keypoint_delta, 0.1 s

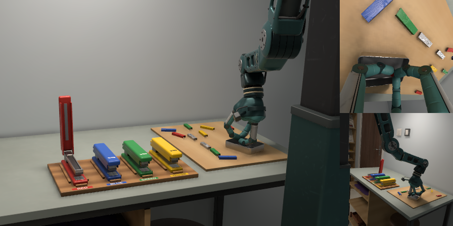R 225 443 1387, -23 94 26, -40 -33 86, 7, tips 0 -15 137, 3 2 135, -14 8 137. Base. Camera 473, 1 25 97, 100 -3 0

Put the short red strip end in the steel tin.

R500509500498499504502502496t500501499i500500500m502499499 B500500500
